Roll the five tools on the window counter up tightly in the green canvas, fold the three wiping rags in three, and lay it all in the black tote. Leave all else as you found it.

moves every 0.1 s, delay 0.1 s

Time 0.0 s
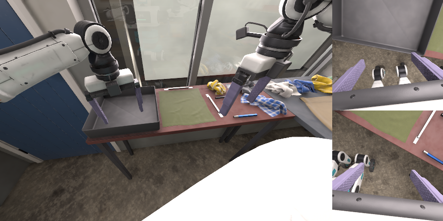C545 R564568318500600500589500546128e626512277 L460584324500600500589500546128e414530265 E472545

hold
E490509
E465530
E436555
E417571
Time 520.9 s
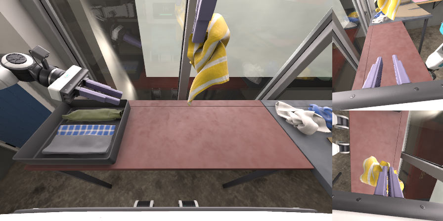C548 R518521319500597525503475597004e582476268 L460571324589545499499500400028e370537256 E500549

R491499499499499500500
R492500499
hold
R499500500
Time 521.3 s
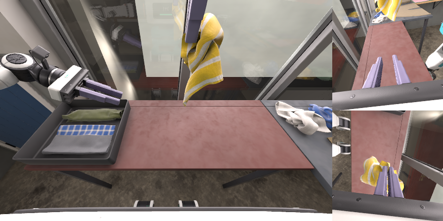C548 R515521318500597524501476597004e579476269 L460571324589545499499500400028e370537256 E500549

hold
hold
hold
hold
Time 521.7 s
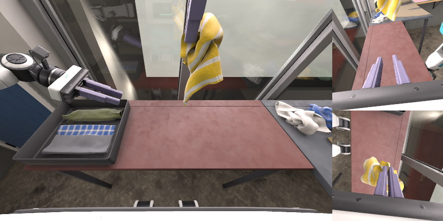C548 R515521319500597524501476597004e579476269 L460571324589545499499500400028e370537256 E500549

hold
hold
hold
hold
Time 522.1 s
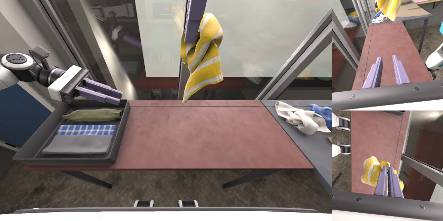C548 R515521319500597524501476597004e579476269 L460571324589545499499500400028e370537256 E500549

hold
hold
hold
hold
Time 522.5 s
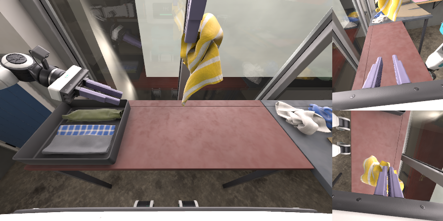C548 R515521319500597524501476597004e579476269 L460571324589545499499500400028e370537256 E500549

hold
hold
hold
hold
hold
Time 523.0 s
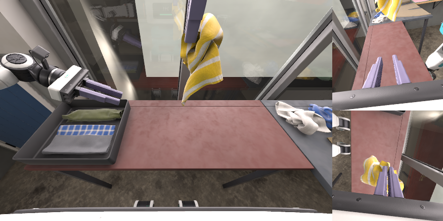C548 R515521319500597524501476597004e579476269 L460571324589545499499500400028e370537256 E500549

hold
hold
hold
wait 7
R500501500500506501500 L503500499500500499500
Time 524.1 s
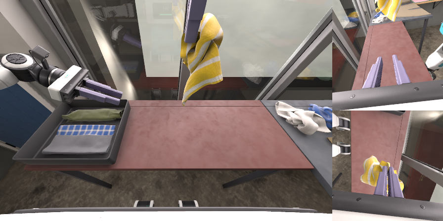C548 R515521319500597524501476597004e579476269 L460571324589545499499500400028e370537256 E500549

R500501501500512502500 L506500498500500497500
R499501501500514503500 L507500498500500496500
R499502501500514503500 L507500498500500497504
R500502501499514503500e498496496 L507500498500500497500
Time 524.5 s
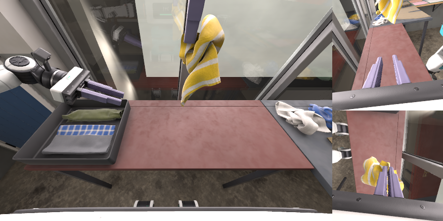C548 R515521319501597524516476596004e578476269 L462571324591542499499500400028e370538256 E500549

R500502501499513503500 L507500498500500496500
R499502501500514504495 L508500498500500496500
R499502501500514504500 L508500498500500497500
R500501501500514503500 L508499498500500497500
